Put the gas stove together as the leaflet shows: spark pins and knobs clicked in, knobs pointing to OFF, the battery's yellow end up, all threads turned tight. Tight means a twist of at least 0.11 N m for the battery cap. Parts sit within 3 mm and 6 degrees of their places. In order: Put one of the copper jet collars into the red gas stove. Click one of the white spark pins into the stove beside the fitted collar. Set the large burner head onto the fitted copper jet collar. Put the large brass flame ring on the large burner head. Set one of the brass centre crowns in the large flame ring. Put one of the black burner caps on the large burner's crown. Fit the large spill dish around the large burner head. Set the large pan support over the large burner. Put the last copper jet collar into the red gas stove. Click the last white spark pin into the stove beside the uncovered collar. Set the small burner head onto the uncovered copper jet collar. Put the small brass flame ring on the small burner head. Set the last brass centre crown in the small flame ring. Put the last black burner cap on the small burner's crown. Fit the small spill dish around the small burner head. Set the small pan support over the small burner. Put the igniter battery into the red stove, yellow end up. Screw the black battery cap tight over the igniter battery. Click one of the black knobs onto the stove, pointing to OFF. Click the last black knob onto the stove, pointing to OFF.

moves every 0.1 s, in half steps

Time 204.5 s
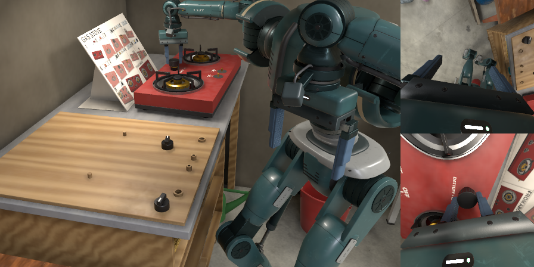C529 R474623615500600500401500485042e545568592 L541585373500600500435500576110e605552338

R500516500
R500512500
R500510500
R500510500
R498508500
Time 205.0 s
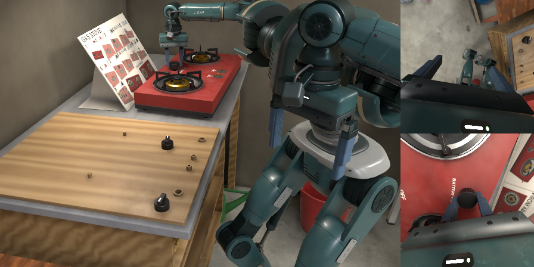C529 R474626615500600500401500485042e545568592 L541585373500600500435500576110e605552338

R498506500
hold
hold
R498506500500514500505e498506500
R498506500500534500500
R498506500500568500500e498504500
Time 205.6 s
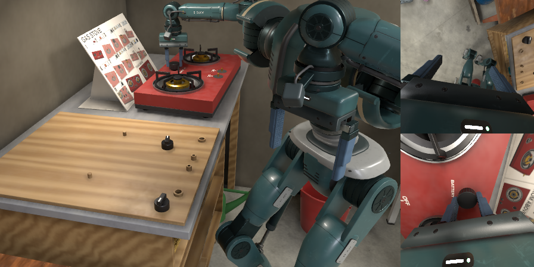C529 R474626615500600500400500496042e545569592 L541585373500600501435500576110e605552338

R498506500500596500500
R498506500500608500500e500506500 Le500498500
R498506500500612500500
R498506500500614500500e498504500
R498506500502612500500
